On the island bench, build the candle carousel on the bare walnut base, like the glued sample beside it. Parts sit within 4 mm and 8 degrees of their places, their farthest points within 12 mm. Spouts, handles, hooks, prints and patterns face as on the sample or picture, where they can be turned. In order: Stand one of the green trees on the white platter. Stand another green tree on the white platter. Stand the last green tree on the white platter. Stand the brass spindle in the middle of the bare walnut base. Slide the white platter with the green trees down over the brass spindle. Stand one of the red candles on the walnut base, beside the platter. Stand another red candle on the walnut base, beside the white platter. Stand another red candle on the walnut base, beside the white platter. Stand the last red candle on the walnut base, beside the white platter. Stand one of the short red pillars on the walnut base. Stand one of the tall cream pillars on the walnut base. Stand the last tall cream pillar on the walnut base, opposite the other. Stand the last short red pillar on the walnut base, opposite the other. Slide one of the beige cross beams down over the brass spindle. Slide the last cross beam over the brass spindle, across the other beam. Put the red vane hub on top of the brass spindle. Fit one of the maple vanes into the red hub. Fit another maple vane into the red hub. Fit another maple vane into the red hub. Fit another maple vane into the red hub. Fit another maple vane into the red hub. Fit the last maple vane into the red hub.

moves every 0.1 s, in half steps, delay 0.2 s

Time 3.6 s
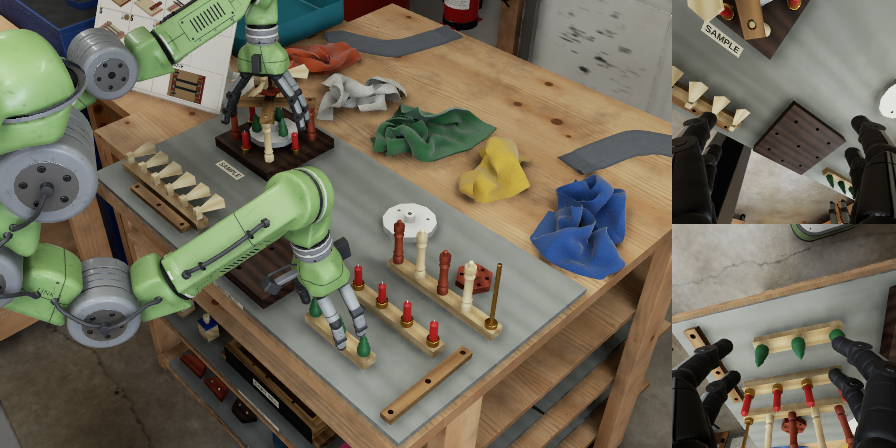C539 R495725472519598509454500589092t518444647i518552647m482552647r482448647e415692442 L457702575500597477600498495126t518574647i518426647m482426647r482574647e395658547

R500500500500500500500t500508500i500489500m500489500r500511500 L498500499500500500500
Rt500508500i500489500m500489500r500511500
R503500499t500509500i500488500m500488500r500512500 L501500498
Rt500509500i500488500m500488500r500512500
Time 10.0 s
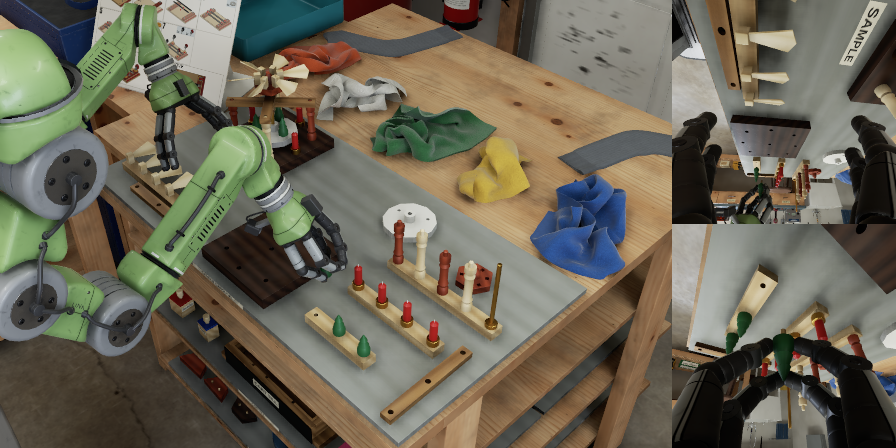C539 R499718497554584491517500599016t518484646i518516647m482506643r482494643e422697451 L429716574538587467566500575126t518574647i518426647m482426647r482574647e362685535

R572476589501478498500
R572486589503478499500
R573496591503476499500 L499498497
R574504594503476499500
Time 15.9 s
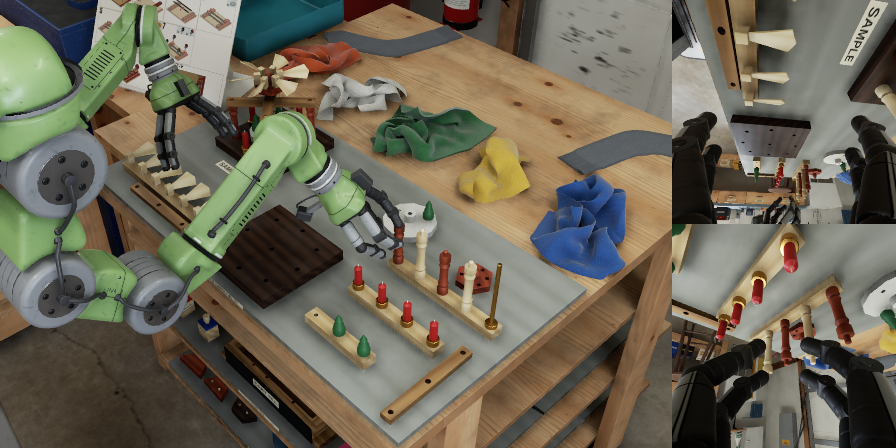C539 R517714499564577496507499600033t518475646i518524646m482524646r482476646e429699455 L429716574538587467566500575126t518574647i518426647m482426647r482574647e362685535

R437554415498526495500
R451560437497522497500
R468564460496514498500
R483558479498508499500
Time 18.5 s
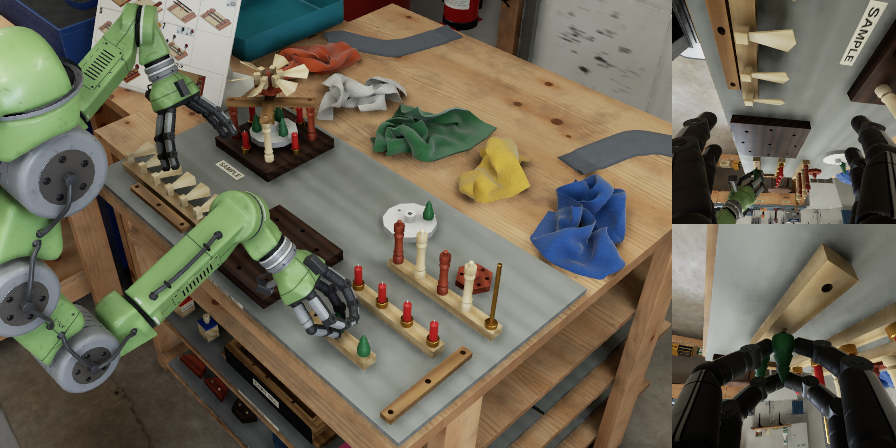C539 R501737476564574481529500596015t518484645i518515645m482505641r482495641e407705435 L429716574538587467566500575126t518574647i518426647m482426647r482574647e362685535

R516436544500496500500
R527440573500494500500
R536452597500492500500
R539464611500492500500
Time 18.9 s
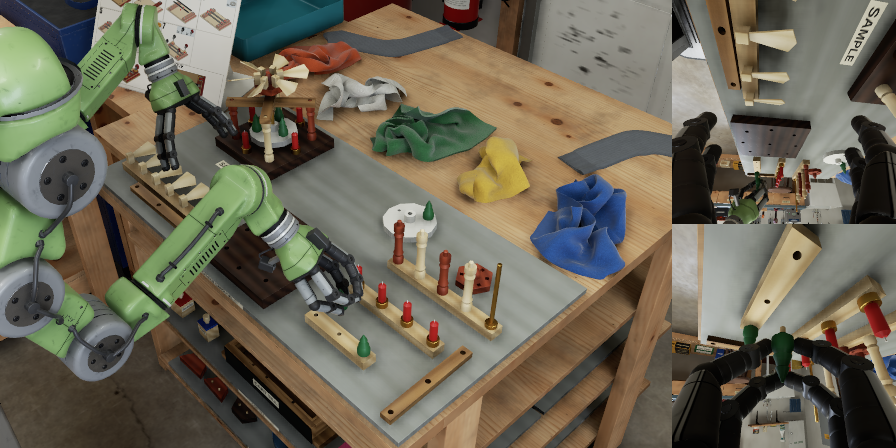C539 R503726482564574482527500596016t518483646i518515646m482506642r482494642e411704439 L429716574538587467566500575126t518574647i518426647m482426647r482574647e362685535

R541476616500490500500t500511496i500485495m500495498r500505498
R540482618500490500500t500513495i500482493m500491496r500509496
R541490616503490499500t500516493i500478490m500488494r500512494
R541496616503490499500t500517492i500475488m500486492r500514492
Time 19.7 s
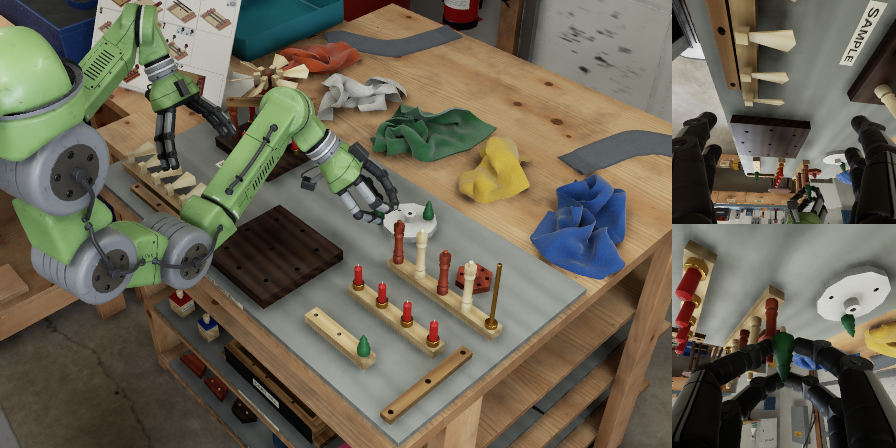C539 R521720534566574489516501599015t518484645i518515646m482505642r482495642e439693478 L429716574538587467566500575126t518574647i518426647m482426647r482574647e362685535

R535532599503490499500
R529542583503490499500
R520550559503490499500
R511552533t501520491i500471485m500482490r500518490
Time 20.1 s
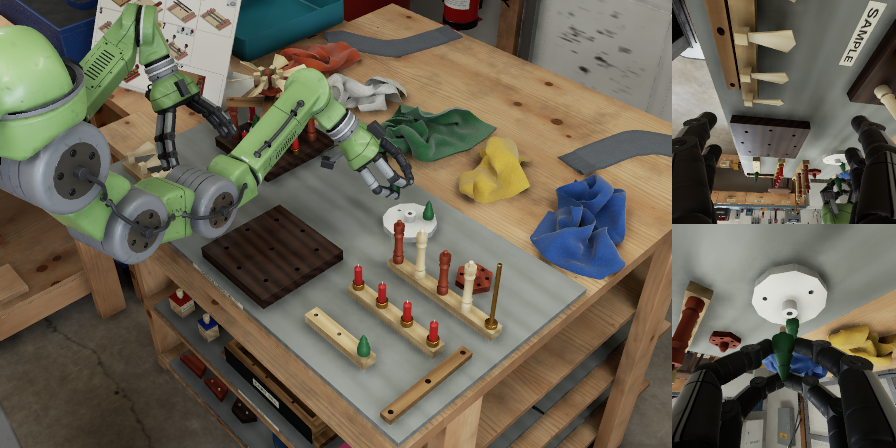C539 R529726555567574492510501599015t518484645i518515646m482505642r482495642e446683494 L429716574538587467566500575126t518574647i518426647m482426647r482574647e362685535

R504546511504496502500
R500534500
R499520497t500516493i500475488m500487493r500513493
Rt500510496i500485494m500496498r500504498
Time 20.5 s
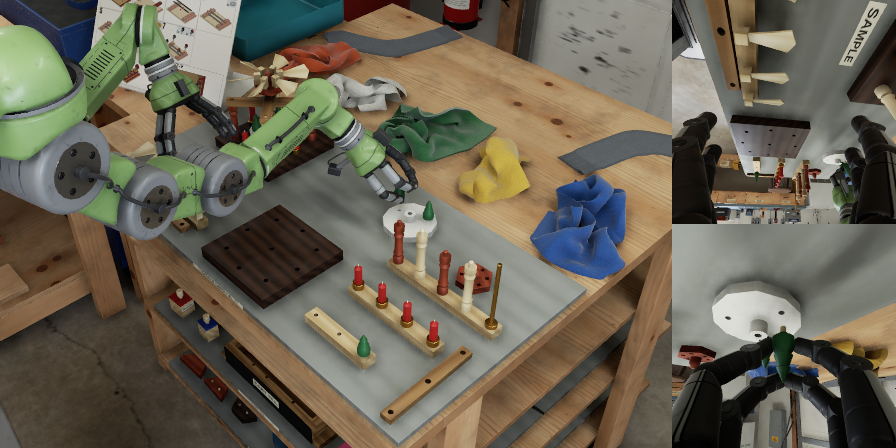C539 R531734560567574495507500600015t519484645i518515646m482505642r482495642e448680497 L429716574538587467566500575126t518574647i518426647m482426647r482574647e362685535

Rt500507498i500488496m500499500r500501500
Rt500507497
Rt500508497i500487495m500497499r500503499
R500498496497500501500
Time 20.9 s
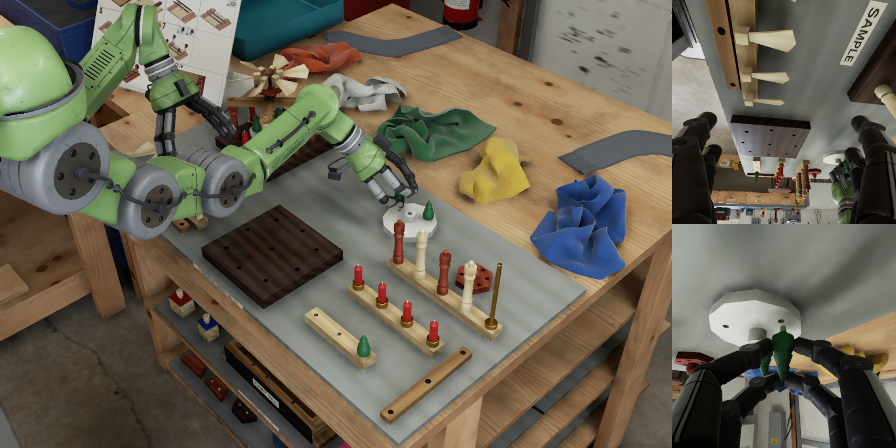C539 R531736560567574496507500600017t519483646i518516646m482506642r482494642e448680497 L429716574538587467566500575126t518574647i518426647m482426647r482574647e362685535

R501500494497500503500
R500504496497500503500
R500508496
R499508497i501488496m500497499r500503499
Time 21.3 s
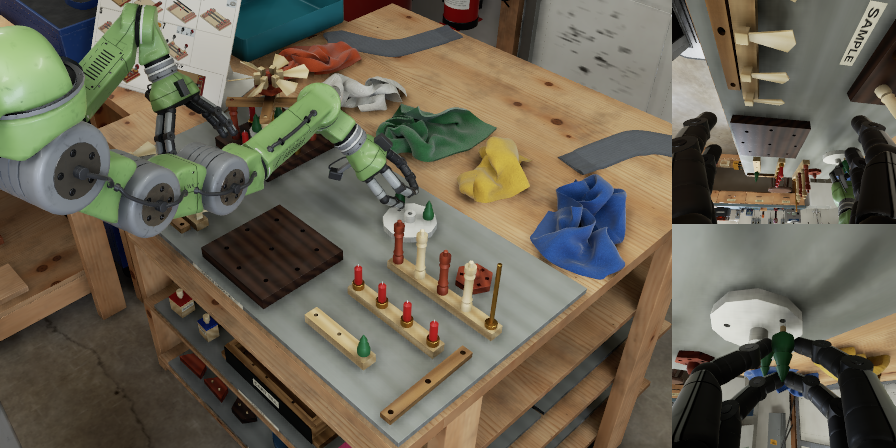C539 R531736560566575494507501600017t519483646i518516646m482507643r482493643e449680498 L429716574538587467566500575126t518574647i518426647m482426647r482574647e362685535

R499508497
R499506497
R497508497
R497512497i501488496
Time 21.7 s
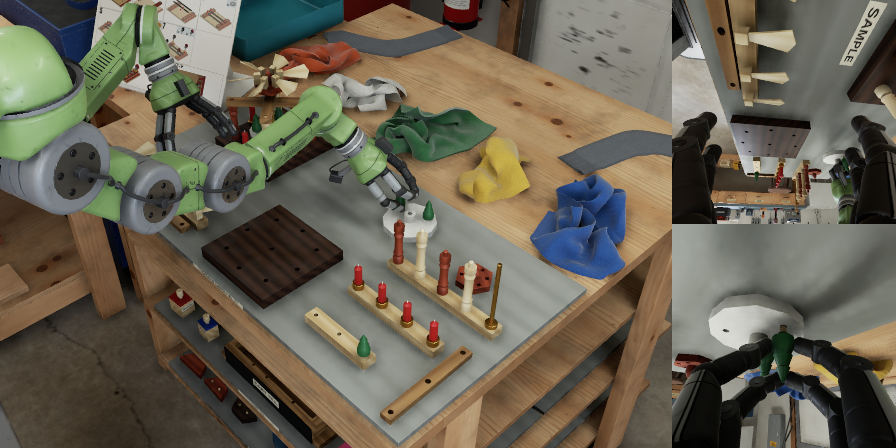C539 R531738560566575494507502600017t519483646i518516646m482507643r482493643e449679499 L429716574538587467566500575126t518574647i518426647m482426647r482574647e362685535

R497514497t500510496i501485494m500494497r500506497
R498514495t500512495i501482492m500491496r500509496
R498514495t500514494i501479490m500489494r500511494
R498516495t500517493i501476489m500486493r500514493
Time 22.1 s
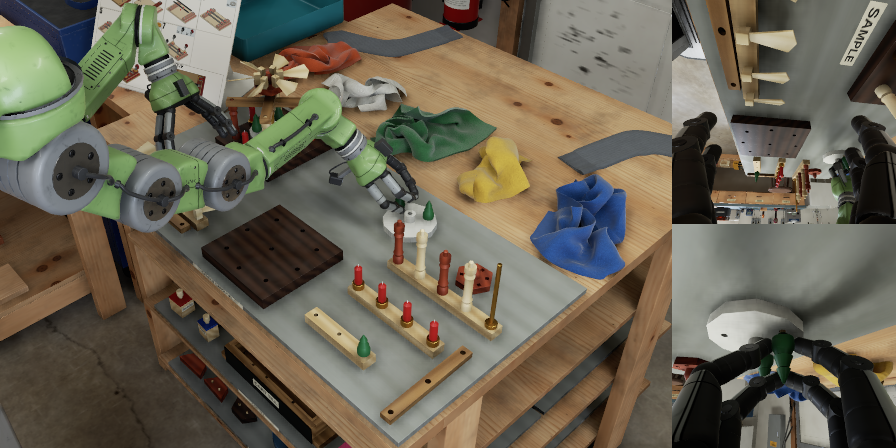C539 R531740560566575494507502600016t518483646i518516646m482506643r482494643e450679499 L429716574538587467566500575126t518574647i518426647m482426647r482574647e362685535

R498516495t500519491i501473487m500483491r500517491
R498516495t500520490i501472486m500482490r500518490
Ri501472486
Ri501472486
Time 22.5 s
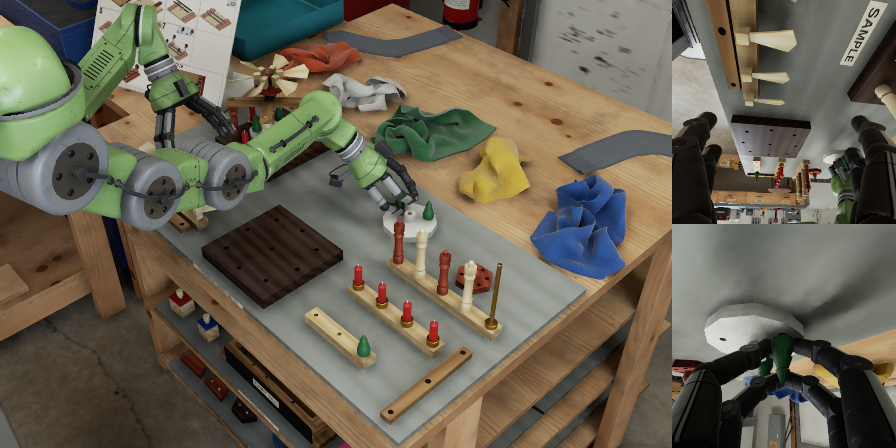C539 R531741560566575494507501600015t518484645i518515645m482505642r482495642e450678499 L429716574538587467566500575126t518574647i518426647m482426647r482574647e362685535

Rt500521490i501471485m500481489r500519489
Ri501471485
R498508495t500511496i501486494m500490495r500510495
R498500495500500500500t501500500i500500501m500500501r500500501
R499498497t500499500i500501500m500501500r500499500
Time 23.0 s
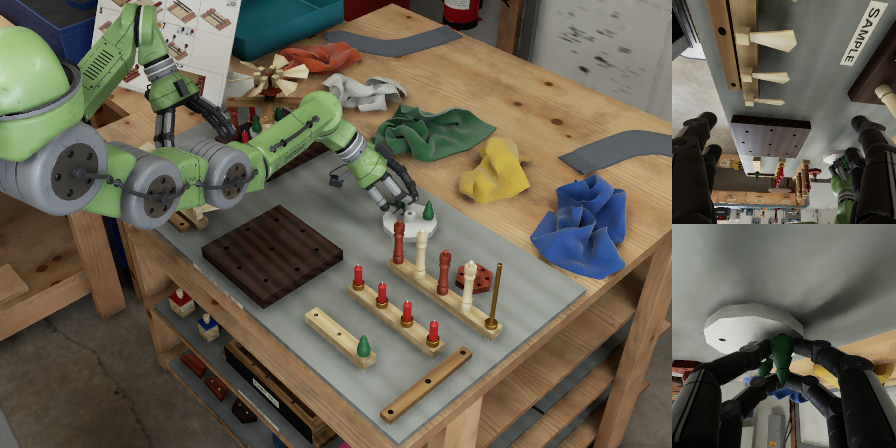C539 R531741560566575494507501600015t518484645i518515645m482505642r482495642e450678499 L429716574538587467566500575126t518574647i518426647m482426647r482574647e362685535

R499498497t500498500i500501500m500502500r500498500
R499494497t500498500i500502500m500502499r500498499
R497490497t500497500i500503500m500503500r500497500
R497474497t500494500i500507501m500511502r500489502
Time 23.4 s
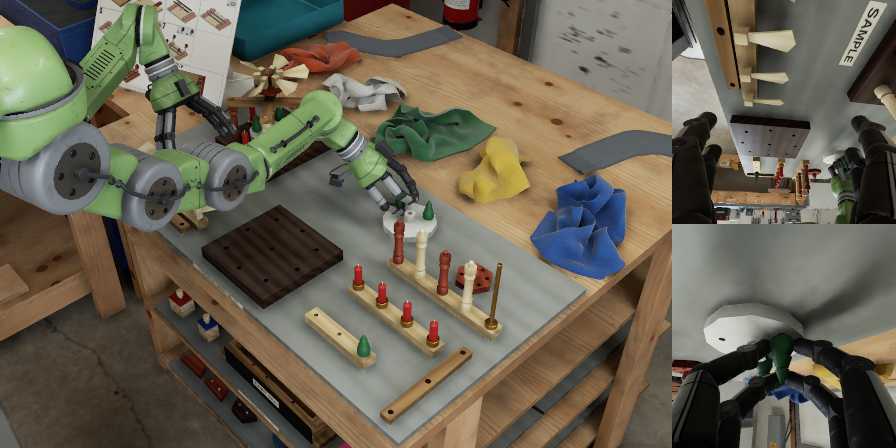C539 R531741560566575494507502600019t518481646i518516645m482507643r482492643e450679499 L429716574538587467566500575126t518574647i518426647m482426647r482574647e362685535

R499454497t500495501m500513503r500487503
R499438493t500498501m500513503r500488503
R497430488500502500500r500492502
R493428466499504502500t501500500m500505501r500495501
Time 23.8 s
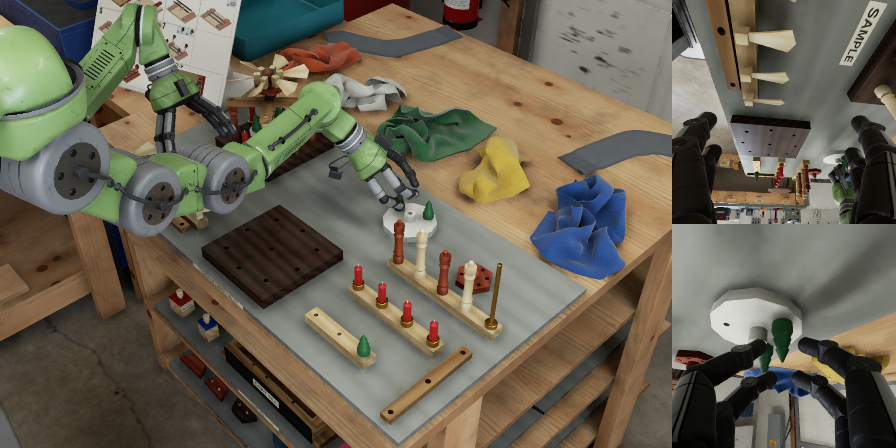C539 R531732560566575495507501600032t518475646i518523646m482519645r482481645e449679498 L429716574538587467566500575126t518574647i518426647m482426647r482574647e362685535

R489424441501506503500r500497501
R481436413500506504500i500501500m500502501
R477454394500506504500
R475474382500508504500
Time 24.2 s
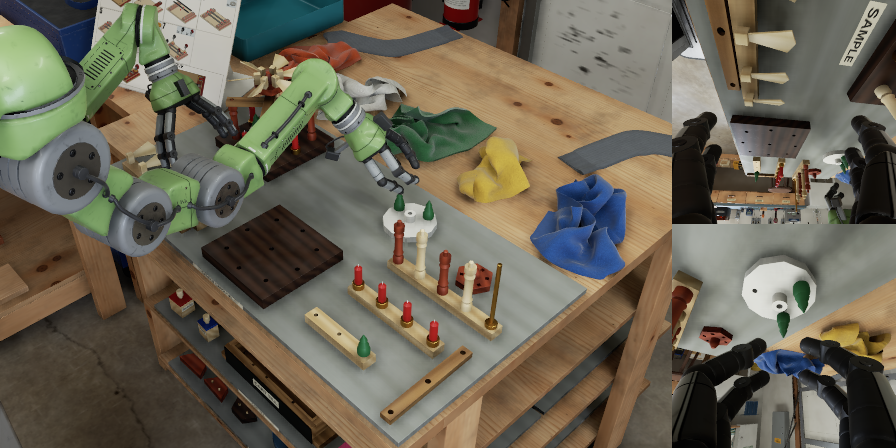C539 R529718550564576494509501600032t519476646i518524646m482524646r482476646e446684490 L429716574538587467566500575126t518574647i518426647m482426647r482574647e362685535

R476488380500510504500
R476500380499510506500
R477506378498508505500
R475512378498508504500
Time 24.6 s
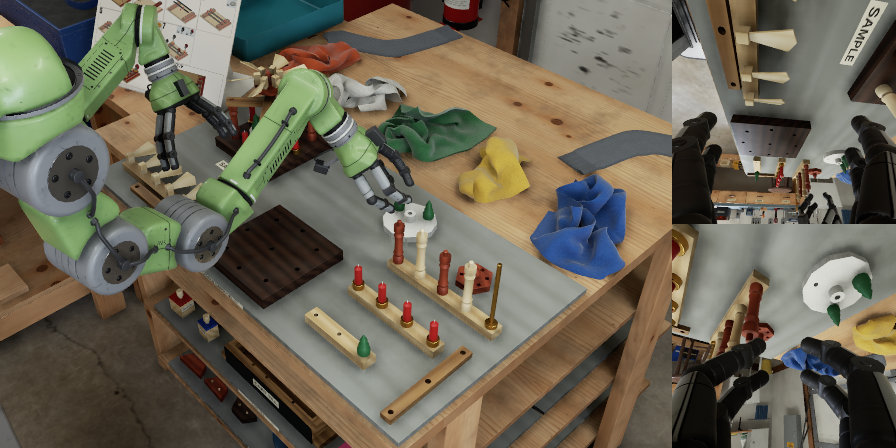C539 R524714526561579492514500599033t519475646i518524646m482525647r482476646e440693474 L429716574538587467566500575126t518574647i518426647m482426647r482574647e362685535

R474516379500508504500e459520425 Le502502501
R474520379500508504500e455516428 Le502504501
R474522379500508504500
R474528381499510506500
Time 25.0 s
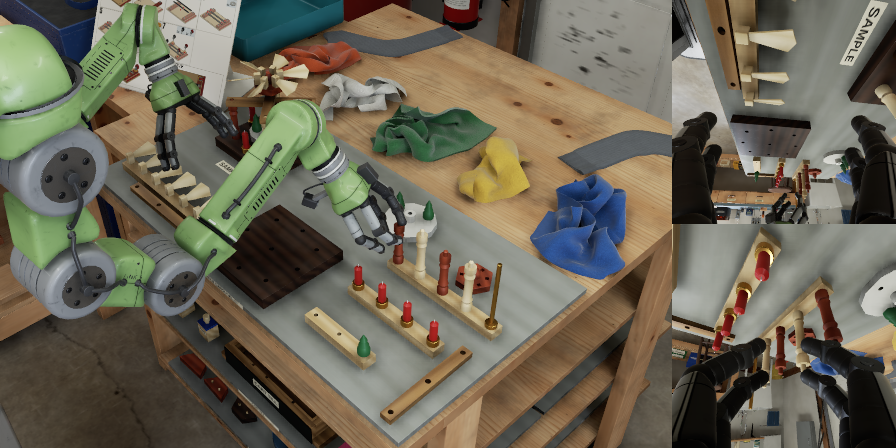C539 R519717504559580490518499598033t519475646i518524646m482525647r482476646e434697462 L429716574538587467566500575126t518574647i518426647m482426647r482574647e362685535

R476530385499510506500
R478534392500508504500
R479536403500506504500
R482540422498506504500
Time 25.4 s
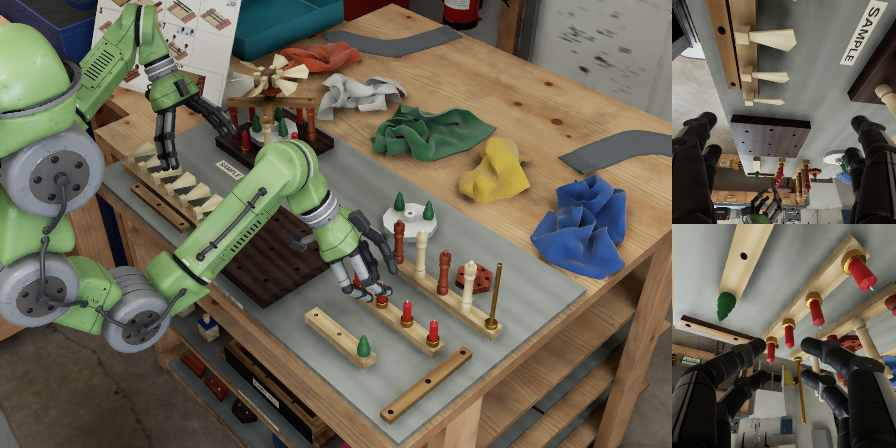C539 R514722480555583487523499597033t519475646i518524646m482525647r482476646e424701449 L429716574538587467566500575126t518574647i518426647m482426647r482574647e362685535

R486544442499506502500
R491546466
R496540485
R499534497
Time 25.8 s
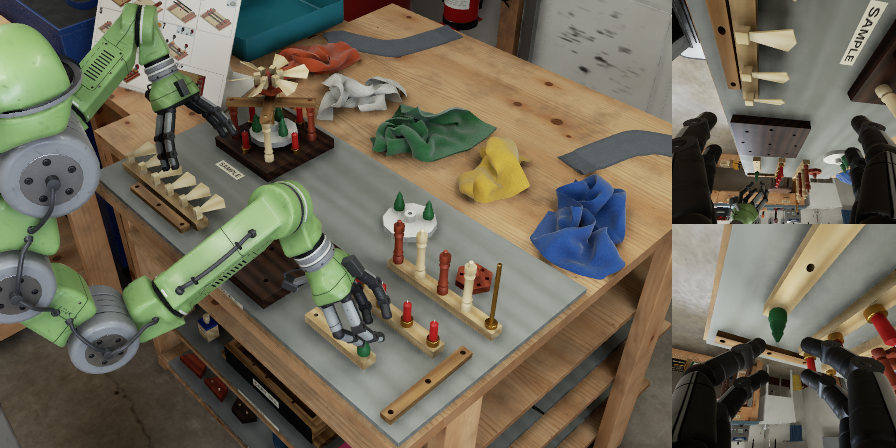C539 R511731465553584486527500596033t519475646i518524646m482525647r482476646e414703442 L429716574538587467566500575126t518574647i518426647m482426647r482574647e362685535

R500528500
R498520499
R498512499
R498506499
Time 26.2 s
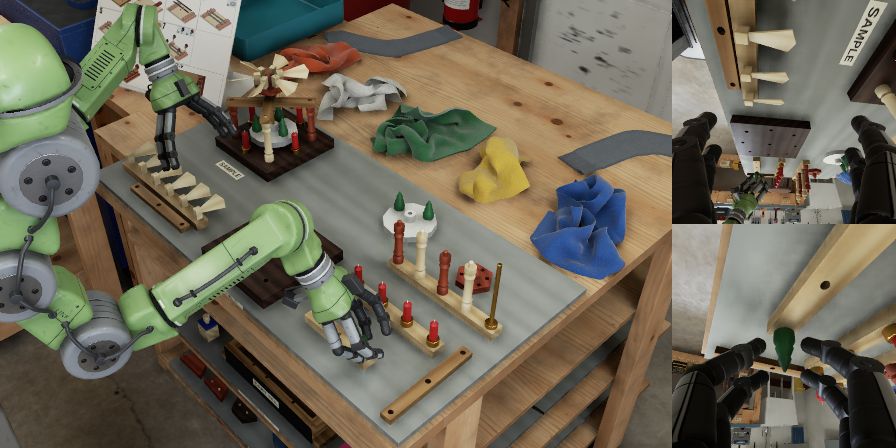C539 R511738465553584485527500596033t519475646i518524646m482525647r482476646e412705440 L429716574538587467566500575126t518574647i518426647m482426647r482574647e362685535

R498502499
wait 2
Rt500503500i500497500m500496500r500503500
Rt500508500i500492500m500491500r500509500
Rt500504500i500497500m500497500r500503500
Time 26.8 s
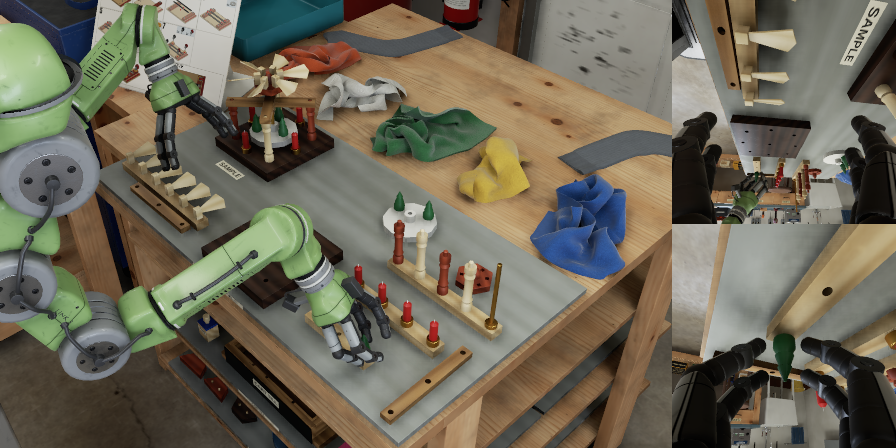C539 R511739465553584485527500596033t519475646i518524646m482525647r482476646e411705440 L429716574538587467566500575126t518574647i518426647m482426647r482574647e362685535

Rt500508498i500488497m500488496r500512496
Rt500502500i500498500m500497500r500502500
Rt500504501i500497501m500496501r500504501
Rt500498501i500503501m500499502
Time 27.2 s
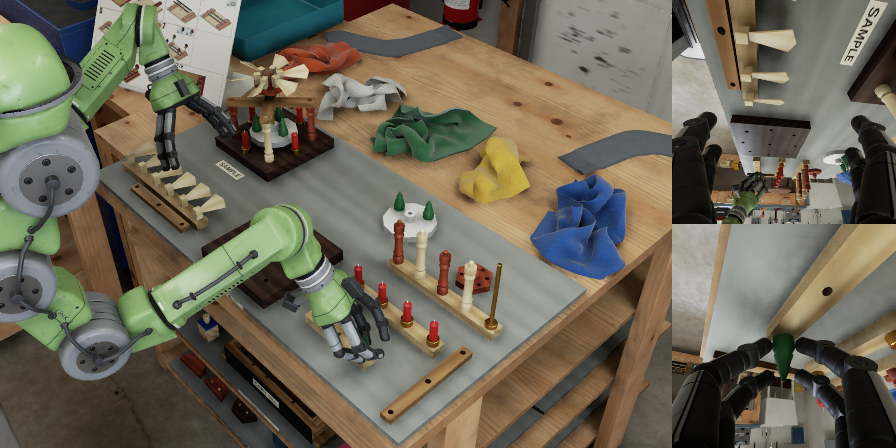C539 R511739465553584485527500596019t519482646i518517646m482516645r482484645e411705440 L429716574538587467566500575126t518574647i518426647m482426647r482574647e362685535

Rt500505498i500491497m500493498r500507498
Rt500514493i500477490m500480490r500520490
Rt500522489i500468483m500471483r500529483
Ri500471485m500478487r500521487
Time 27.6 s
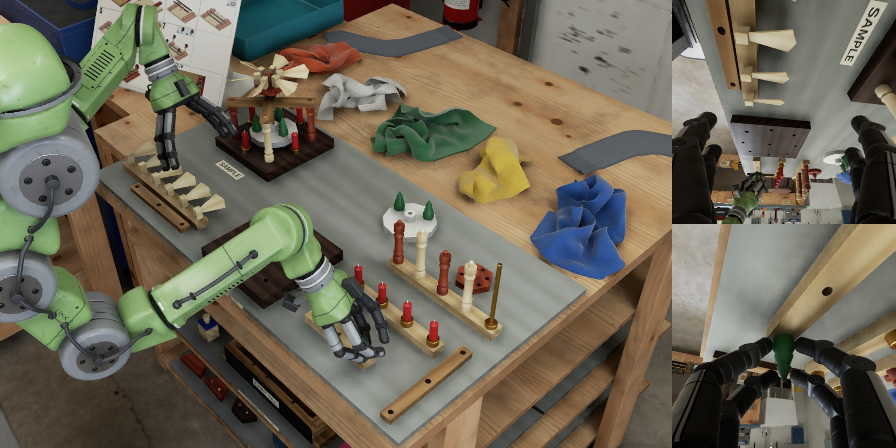C539 R511739465553584485527500596017t519483646i518516646m482508644r482491644e411705440 L429716574538587467566500575126t518574647i518426647m482426647r482574647e362685535

R498494499t500521491i500471486m500481490r500519490
R498488499
R498482499m500481490
R499476502
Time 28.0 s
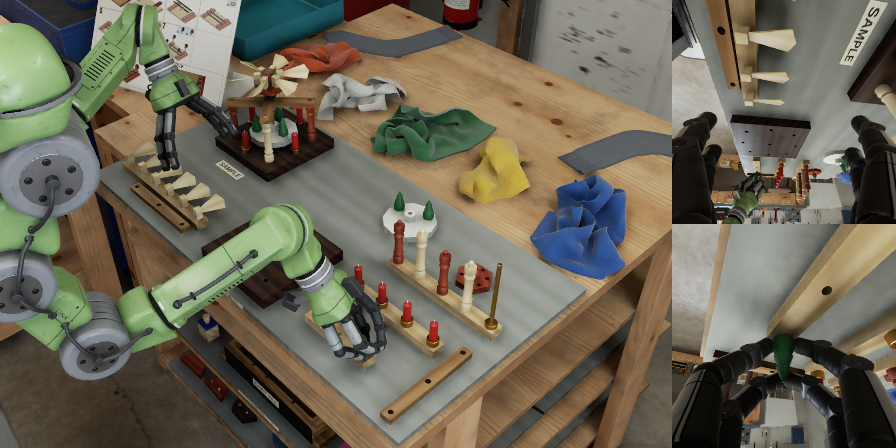C539 R511739465553584485527500596015t519484646i518516646m482505642r482495642e411705440 L429716574538587467566500575126t518574647i518426647m482426647r482574647e362685535

R501458512500498500500t500519491i500472486m500482490r500517490
R508442527500494500500t500518492i500473487m500484491r500516491
R513434554500490500500i500474488m500485492r500515492
R519436576500488500500t499517492i500475488
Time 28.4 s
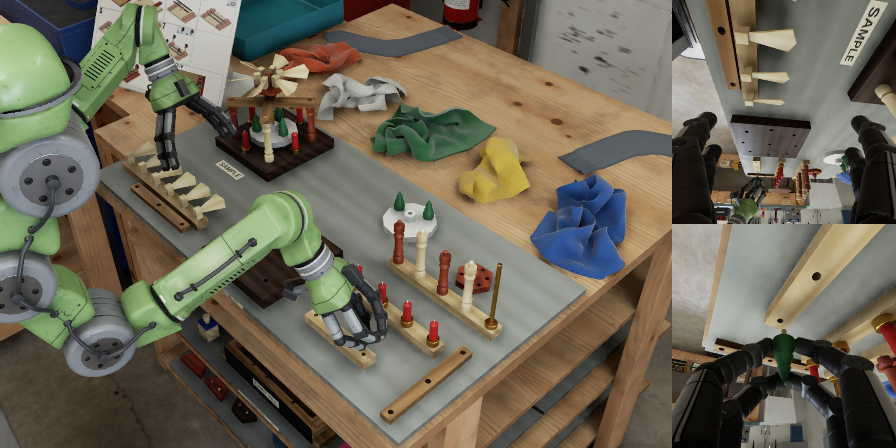C539 R512731468553584486525500597016t519484646i518516646m482505643r482495642e415704442 L429716574538587467566500575126t518574647i518426647m482426647r482574647e362685535

R522440593500486500500t499517493i500475489m500486493r500514493
R526444601500484500500
R528450606502484501500t500516493
R527456608502484501500
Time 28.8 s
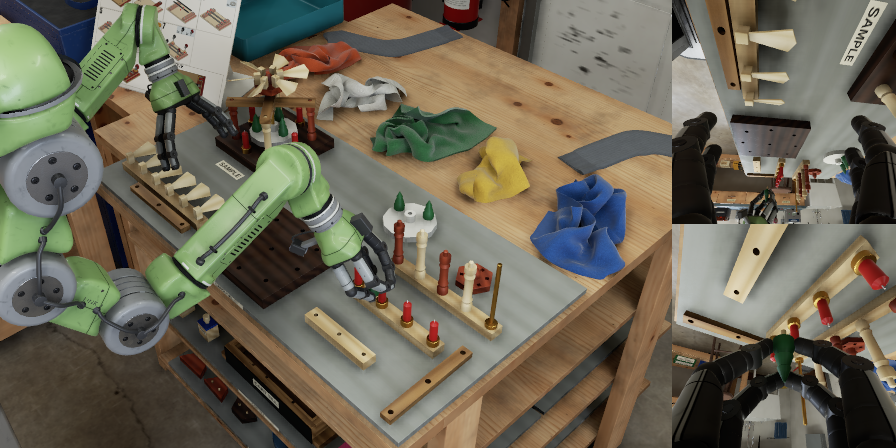C539 R516720483554584490517500599016t518484646i518516646m482505643r482495643e423701448 L429716574538587467566500575126t518574647i518426647m482426647r482574647e362685535

R527462608500484500500i500477489m500487493r500513493
R528468611500484500500i500477490
R527478612502484501500t500516493
R527490612503482499500r500512494
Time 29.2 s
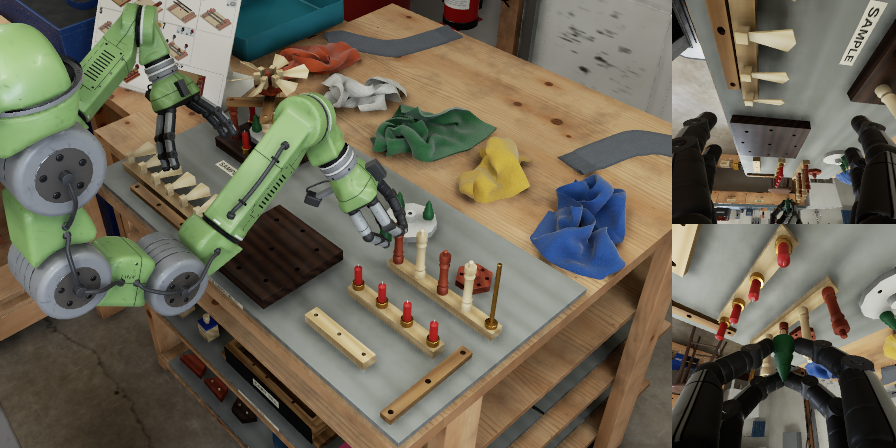C539 R522711506554584496506501600016t518484646i518516646m482505643r482495643e436695461 L429716574538587467566500575126t518574647i518426647m482426647r482574647e362685535

R528508611503482499500m500488494
R528526606503482499500
R522552593503484499500
R518574573503484499500
